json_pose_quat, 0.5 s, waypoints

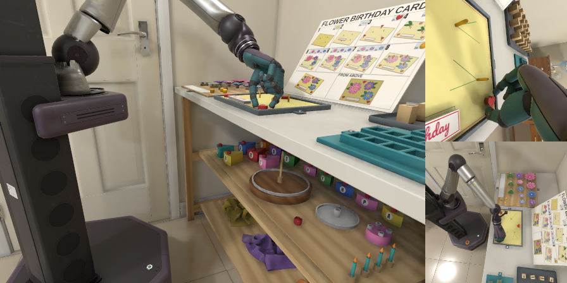R 229 -491 805, -50 -9 -86, 12 -99 4, 14, tips 15 26 124, 15 67 126, 6 43 74, -10 40 66, -21 39 60. Base. Camera -352 -697 901, 81 50 -31, 52 -85 0
{"arm": {"position": [0.229, -0.491, 0.805], "rotation": [0.034, 0.963, 0.051, -0.262], "gripper": 0.014, "thumb": [0.015, 0.026, 0.124], "index": [0.015, 0.067, 0.126], "middle": [0.006, 0.043, 0.074], "ring": [-0.010, 0.040, 0.066], "little": [-0.021, 0.039, 0.060]}, "base": [0.000, 0.000, 0.000]}

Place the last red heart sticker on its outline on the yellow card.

{"arm": {"position": [0.230, -0.491, 0.803], "rotation": [0.039, 0.917, 0.052, -0.393], "thumb": [0.016, 0.026, 0.124], "middle": [0.006, 0.043, 0.075], "little": [-0.021, 0.040, 0.059]}}
